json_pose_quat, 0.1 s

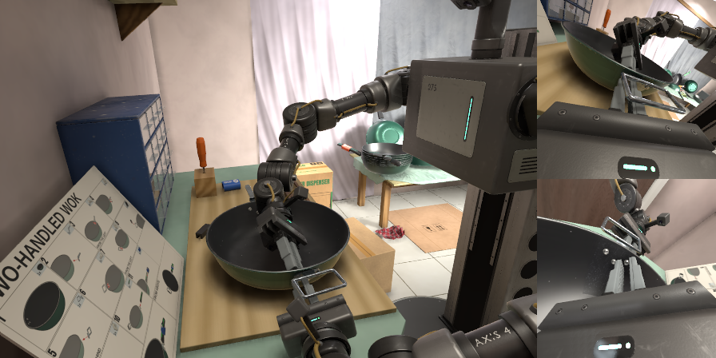R 577 215 86, -4 96 -28, 64 24 73, 12. L 574 251 72, -2 -100 1, -97 2 23, 7. Base. Camera 701 727 475, -15 -92 -36, -98 18 -5
{"right": {"position": [0.577, 0.215, 0.086], "rotation": [0.220, -0.263, -0.756, -0.557], "gripper": 0.012}, "left": {"position": [0.574, 0.251, 0.072], "rotation": [0.561, 0.547, -0.443, 0.436], "gripper": 0.007}, "base": [0.000, 0.000, 0.000]}

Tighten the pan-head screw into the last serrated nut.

{"right": {"position": [0.577, 0.216, 0.086], "rotation": [0.085, -0.077, -0.795, -0.596]}, "left": {"position": [0.574, 0.250, 0.071], "rotation": [0.561, 0.548, -0.443, 0.435], "gripper": 0.000}}
